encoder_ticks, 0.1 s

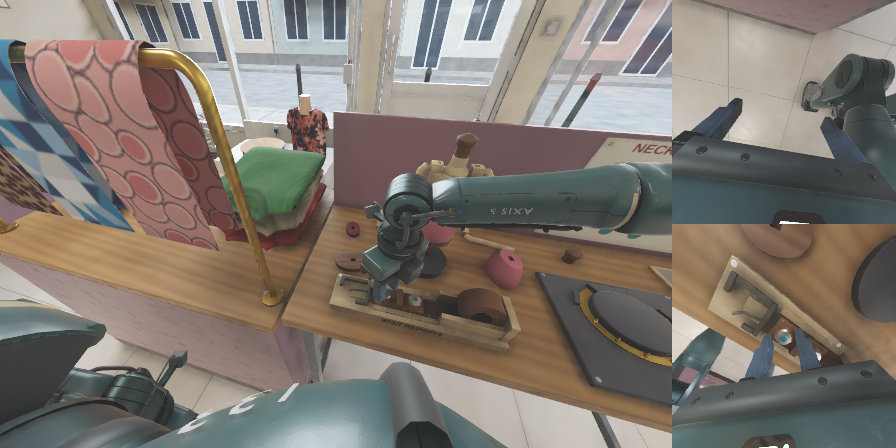R joints 101 17 -104 107 -83 77 -143, 380 -10 838, 0 0 -100, 77 -64 0, 31. L joints 70 88 -148 134 18 -46 78, 105 340 607, -1 0 -100, -1 -100 0, 110. Torso joints 286. Base. Camera 111 22 1222, 73 19 -65, 26 -97 0
3196,2241,864,3262,1103,2922,425,31,2846,3052,367,3573,2253,1526,2940,110,286,0,0,2048

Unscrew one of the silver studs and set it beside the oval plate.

3207,2238,852,3262,1112,2911,774,31,2846,3053,367,3573,2254,1526,2939,110,285,0,0,2048
